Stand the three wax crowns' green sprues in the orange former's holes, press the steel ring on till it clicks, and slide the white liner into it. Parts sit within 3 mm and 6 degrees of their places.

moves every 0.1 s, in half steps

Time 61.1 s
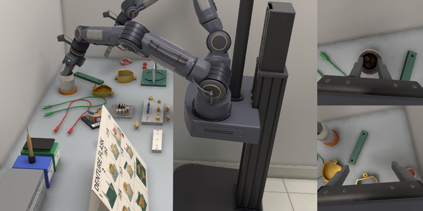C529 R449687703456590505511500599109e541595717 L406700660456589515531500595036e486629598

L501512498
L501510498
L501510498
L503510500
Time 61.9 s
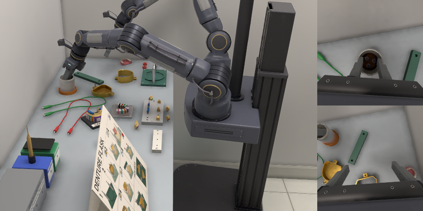C529 R449687703456590505511500599109e541595717 L406705660456589515531500595036e485631598

L501510498
L502510497
L502510497
L503510500
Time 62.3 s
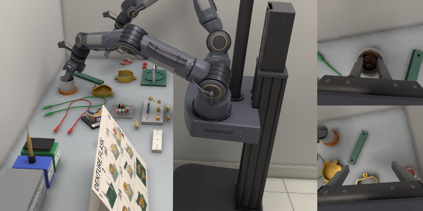C529 R449687703456590505511500599109e541595717 L406707660456589515531500595036e485631598

L503510500
L503510500
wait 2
L503508500500500500490
L503506500500500500490
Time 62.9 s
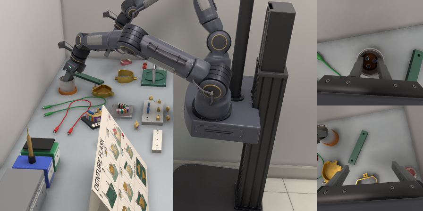C529 R449687703456590505511500599109e541595717 L406707660455588515531500595036e485632598

L503506500498500499490
hold
hold
hold
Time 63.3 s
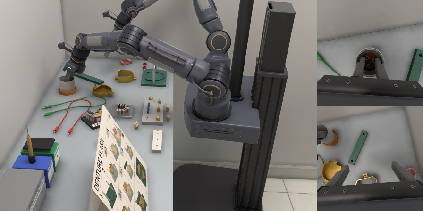C529 R449687703456590505511500599109e541595717 L406709660456589514531500595026e485632599

hold
hold
L501498498502500501497
hold
hold
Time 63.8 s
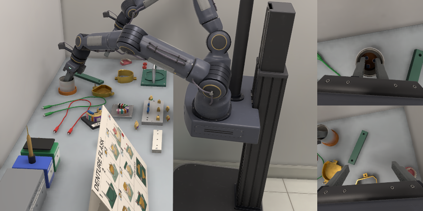C529 R449687703456590505511500599109e541595717 L406708660456588514531500595026e485632598

L503484500
L503468500
L502456501
L501456498
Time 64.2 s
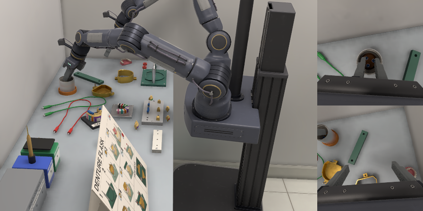C529 R449687703456590505511500599109e541595717 L406703660456588515531500595023e486630598

L501472498
hold
hold
hold
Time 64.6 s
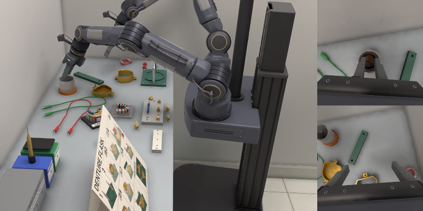C529 R449687703456590505511500599109e541595717 L406699660456588514531500595023e486628598

L511486496500500500540
L522470492500500500540
L534452489500500500540
L542444485500500500540
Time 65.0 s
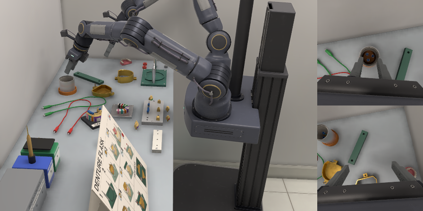C529 R449687703456590505511500599109e541595717 L411692659456588515531500595042e489623595

L546438483500500500540
L545440485500500500540
L534454489498500499540
L523468493498500499532
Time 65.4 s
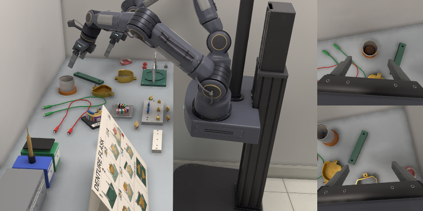C529 R449687703456590505511500599109e541595717 L420681656456589514531500595100e495614589

L514482496
hold
hold
hold
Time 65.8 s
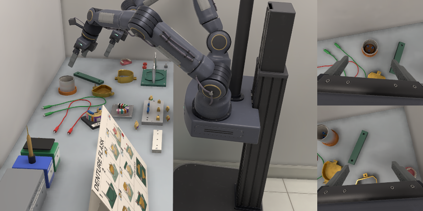C529 R449687703456590505511500599109e541595717 L421680656456589514531500595110e496612588

hold
hold
hold
hold
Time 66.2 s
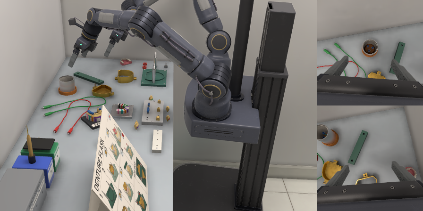C529 R449687703456590505511500599109e541595717 L421680656456589514531500595110e496612588

hold
hold
hold
hold
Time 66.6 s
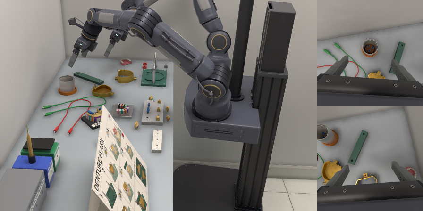C529 R449687703456590505511500599109e541595717 L421680656456589514531500595110e496612588

done
